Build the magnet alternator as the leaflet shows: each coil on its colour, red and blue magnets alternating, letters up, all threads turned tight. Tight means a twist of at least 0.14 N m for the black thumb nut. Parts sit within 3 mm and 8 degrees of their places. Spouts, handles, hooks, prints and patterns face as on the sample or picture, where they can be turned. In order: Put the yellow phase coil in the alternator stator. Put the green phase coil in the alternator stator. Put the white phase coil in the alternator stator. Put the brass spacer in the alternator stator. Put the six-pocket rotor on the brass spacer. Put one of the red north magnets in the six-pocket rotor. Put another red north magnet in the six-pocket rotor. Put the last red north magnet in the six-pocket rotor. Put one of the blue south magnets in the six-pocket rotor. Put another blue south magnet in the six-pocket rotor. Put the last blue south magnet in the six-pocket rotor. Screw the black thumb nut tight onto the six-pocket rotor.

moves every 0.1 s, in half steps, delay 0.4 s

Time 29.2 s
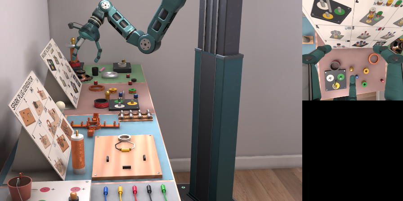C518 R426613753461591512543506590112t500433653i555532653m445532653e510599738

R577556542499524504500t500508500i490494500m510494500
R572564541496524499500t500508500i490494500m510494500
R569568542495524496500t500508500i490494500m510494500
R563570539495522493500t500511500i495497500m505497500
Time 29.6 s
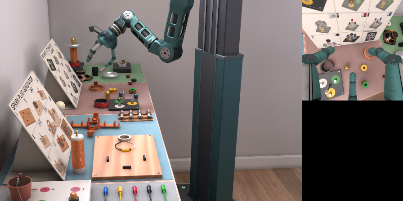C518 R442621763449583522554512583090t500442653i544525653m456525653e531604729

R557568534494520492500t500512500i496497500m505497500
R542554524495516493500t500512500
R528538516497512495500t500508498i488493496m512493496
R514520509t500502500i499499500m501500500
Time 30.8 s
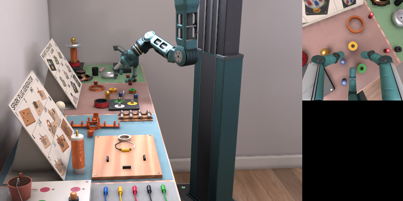C518 R466645777460587530576513564050t500466653i529517652m471517653e541604718

R500500500e495536506
Re495534506
R500500500e496528505
R500500500e497518503
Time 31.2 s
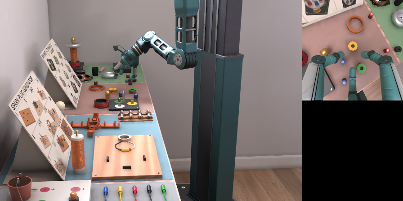C518 R466645777460587530576513564050t500466653i529517652m471517653e541610719

hold
hold
R499502502
R492504506497500495500
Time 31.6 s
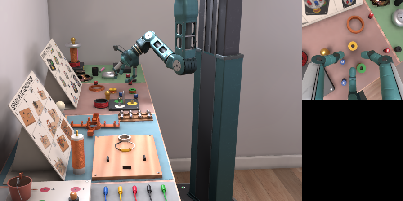C518 R466645777460587530576513564050t500466653i529517652m471517653e540616720

R483506512493500489500
R475510518487500481500
R469514521482498475500
R467514524479498472500
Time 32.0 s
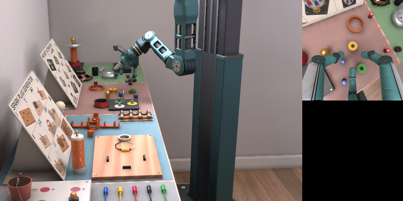C518 R466645777461587529576513564050t500466653i529517652m471517653e539616721

R468516523477498471500
R471522523477500468500
R473528520479498469500
R480542515484498476500
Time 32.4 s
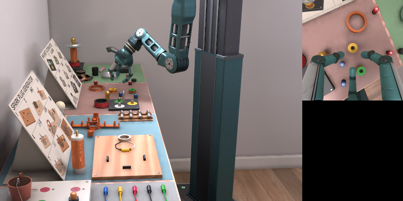C518 R460648781476595518577508564050t500466653i529517652m471517653e528615734

R488556508487500484500
R496556502494500492500
R500542500
R501524498
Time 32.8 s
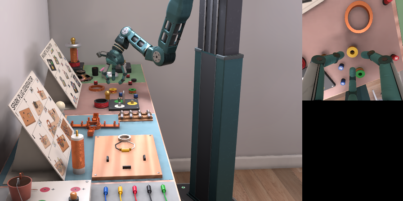C518 R455654785497600503577501564050t500466653i529517652m471517653e515609747

hold
hold
hold
Rt500506500i495497500m505497500
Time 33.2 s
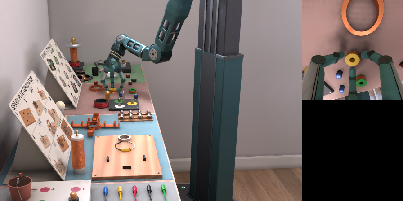C518 R455664785500600500577500564050t500466653i529517652m471517653e513609749

R500500500t500510500i491495500
Rt500505500i494497500m505497500
Rt500505500i496498500m505497500
Rt500502499i498499499m504498499
Rt500506498i493496497m507496497
Rt500507497i491495496m507496496
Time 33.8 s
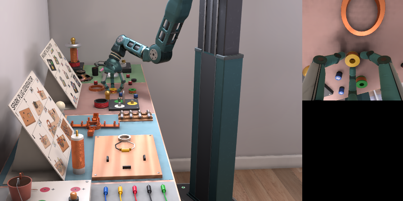C518 R454664785500600500577500564039t500473653i524514653m475515653e514609749

Rt500508497i490494496m508495496
Rt500509497i489494496m509495496
Rm510495496
Ri489494495
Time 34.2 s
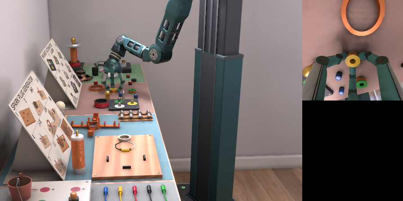C518 R454664785500600500577500564034t500475652i523513652m478513652e514609749

Rm510494496
Rt500509496i488493494
R500490500t500510496m511494495
R500472500
R500452500m512493495
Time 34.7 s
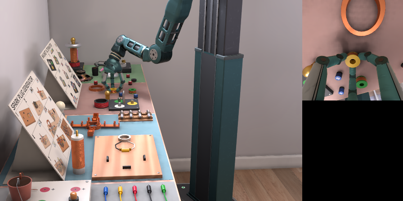C518 R454664785500600500577500564033t500475652i522513652m479512652e514609749

R497436497503502503500i487492495
R489430494507504511500t500512495i486492493m514492494
R479430485513506521500i485491493
R466438475519508531500
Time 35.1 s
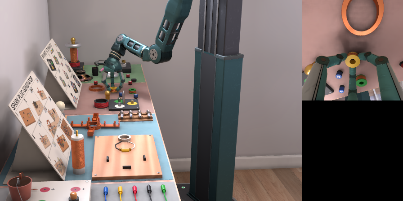C518 R454660785500600500577500564033t500475652i522513652m479512652e513609749

R454448467519506534500
R448462465516504537500
R441474464513502537500
R440486463512502539500
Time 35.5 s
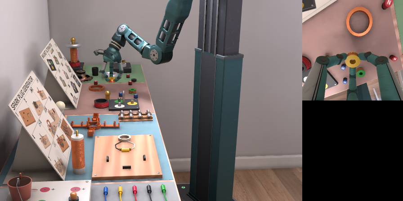C518 R451646784489599508579504561032t500475652i522512652m479512652e516611744

R438492462511502537500
R443496466506500531500
R449498471503496521500
R465500479501494511500
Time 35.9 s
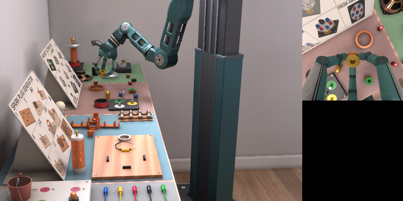C518 R439638776464591519578518560032t500475652i522512652m479512652e521613736

R485500490
hold
hold
hold
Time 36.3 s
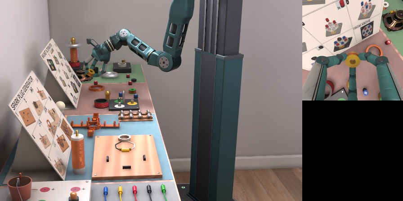C518 R427637769447582522573530562032t500476652i522512652m479512652e523614733

R500500500
hold
B493500505
B481500515
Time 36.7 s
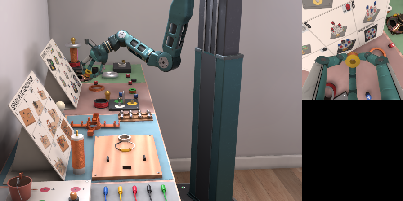C518 R426637769446582522572531562032t500476652i522512652m479512652e523614733

B467499526
R509494502 B455499536
B445498542
R504496501 B439497547
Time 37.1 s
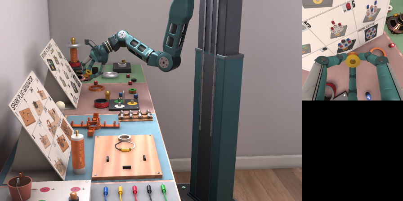C518 R427638768447582521571530564032t500476652i522512652m479512652e526614734

B436497550
B437497548
B440497545
B447498541
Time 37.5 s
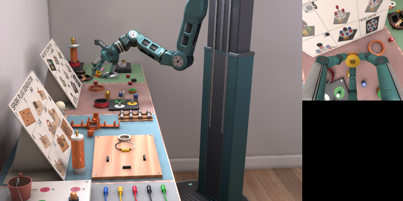C518 R443637764444582514563531572032t500476652i522512652m479512652e544614742

B455498533
B467499525
B481499514
R496504499
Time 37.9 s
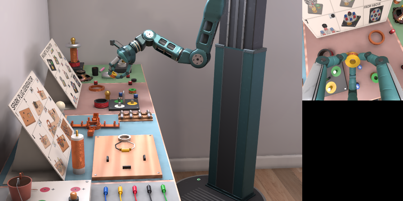C518 R462637763442582506552531579032t500476652i522512652m479512652e564614754

hold
hold
hold
hold
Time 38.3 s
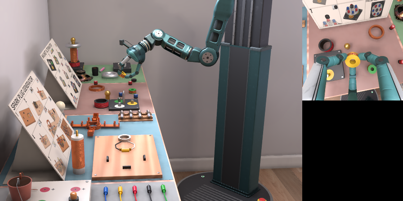C518 R469637764442581503548531582032t500476652i522512652m479512652e571614760

R515498489500496497500 B500500500
R524500471500494490500
R530502457499490479500
R531502453500488469500
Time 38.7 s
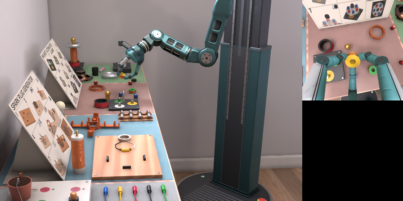C518 R468637763442582504549531582032t500476652i522512652m479512652e571614760

R528506450499488463500m513493494
R522510451501488462500
R521516450501486462500
R516520449502486463500
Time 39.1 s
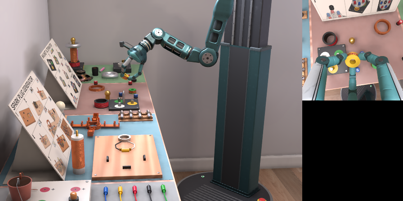C518 R474638755454589500547524585032t500476652i522512652m479512652e570614759

R514526449502486463500
R510528451504486464500
R509530458503488474500
R505528465501492486500
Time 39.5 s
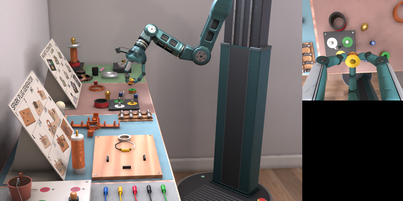C518 R479641745480598498543510590032t500476652i522512652m479512652e560611757

R504516480499496494500
R501504493
hold
hold
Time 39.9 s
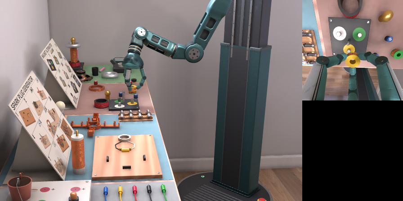C518 R482648736500600500537500593032t500476652i522512652m479512652e552608754

R498516496500498500500
R497532495
R498538496
R498532499
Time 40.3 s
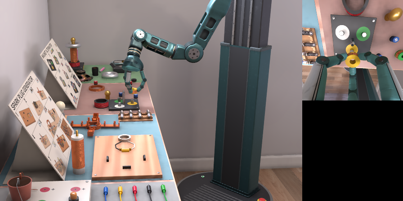C518 R482648735500600500536500593032t500476652i522512652m479512652e552608754

R500526500
R500524500
R501524498t500513494i485491493m513494494
R501524498i485491493m513494494
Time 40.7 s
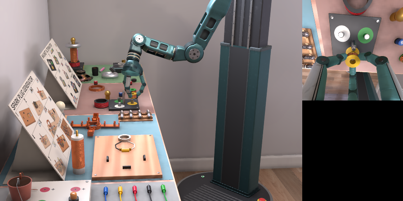C518 R481655734500600500535500594032t500476652i522512652m479512652e552608754

R500516500i485491493m513494495
Ri485491493m513494495
Ri485491493m514494495
Rt500512495i485491493m514494494
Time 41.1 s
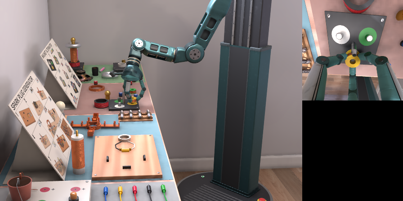C518 R481661734500600500535500594032t500476652i522513652m479512652e553608754

Rt500509496i489493495m511495496
Rt500503499i496498499m504498499
R500498500500498500500t500499500i501500500m499500500
Rt500499500i501501500m499501500
R500500500t500499500i501501500m498501500
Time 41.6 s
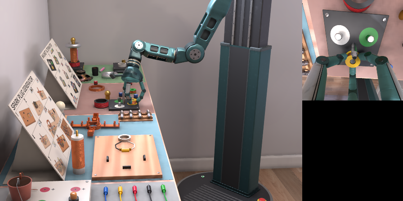C518 R481661734500600500535500594033t500475652i522513652m479512652e553608754

Rt500498500i502501500m498501500
Rt500495500i504502500m496502500
Rt500495500m496502500
Ri503502500
R500494500m498501500
